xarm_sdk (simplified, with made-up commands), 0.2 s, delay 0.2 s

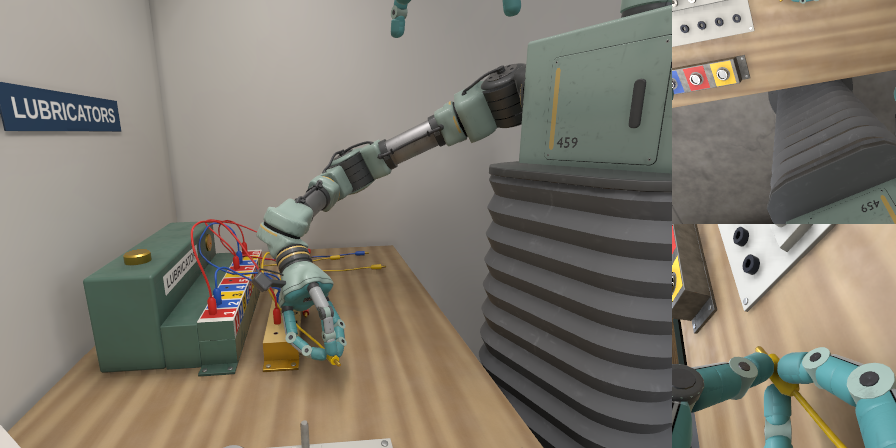R 498 -112 61, -4 76 -64, 3 -64 -77, 11, tips 0 -16 146, 10 -1 142, -13 3 145. L 382 -23 519, 0 0 -100, 0 -100 0, 142, tips 0 82 147, 71 -41 147, -71 -41 147. Base. Camera 689 376 384, -39 -89 -23, -91 40 -3
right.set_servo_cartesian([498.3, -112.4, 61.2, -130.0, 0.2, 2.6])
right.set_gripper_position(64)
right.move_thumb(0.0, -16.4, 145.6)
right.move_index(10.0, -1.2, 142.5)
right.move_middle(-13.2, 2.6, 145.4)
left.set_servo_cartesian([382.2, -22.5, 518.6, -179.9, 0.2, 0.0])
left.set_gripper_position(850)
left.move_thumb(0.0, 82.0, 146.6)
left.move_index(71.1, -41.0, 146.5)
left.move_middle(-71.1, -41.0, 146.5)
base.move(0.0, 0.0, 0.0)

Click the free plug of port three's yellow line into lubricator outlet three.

right.set_servo_cartesian([511.1, -137.0, 121.6, -139.8, -0.1, 8.7])
right.set_gripper_position(0)
right.move_thumb(0.0, -14.9, 144.9)
right.move_index(-6.2, -0.9, 134.9)
right.move_middle(5.8, -2.6, 134.3)
left.set_servo_cartesian([382.0, -22.6, 518.6, -180.0, 0.2, 0.0])
